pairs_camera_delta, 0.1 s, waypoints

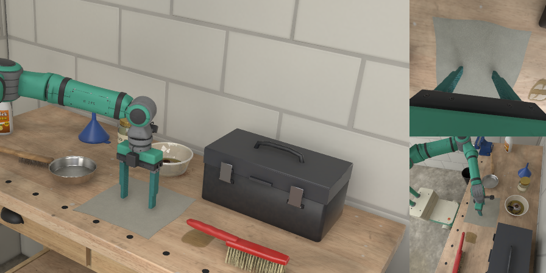R -197 183 1592, -8 92 39, 87 25 -42, 89. Camera 826, 8 -92 -39

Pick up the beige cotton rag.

position x=-2 y=+10 z=+4 rotation rx=-0.3 ry=+0.4 rz=+0.1
